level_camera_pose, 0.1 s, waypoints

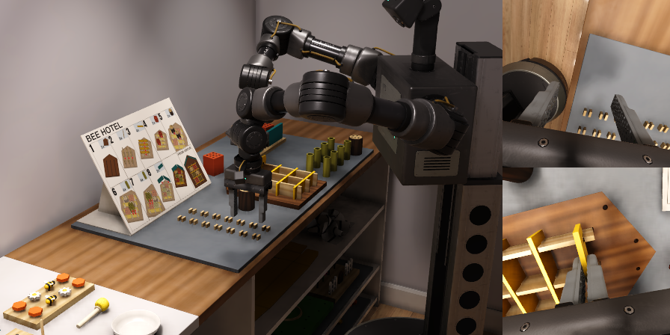R -2 850 2165, 0 100 0, -88 0 47, 5. L -6 797 1712, 0 100 0, -89 0 45, 68. Base. Camera 1681, 0 36 93, 100 0 0
R500712791500600500412500547005 L499699678500600500411500545068 B500500500

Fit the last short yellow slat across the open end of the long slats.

R500717791499600500412500547000 L499699678500600500411500545069
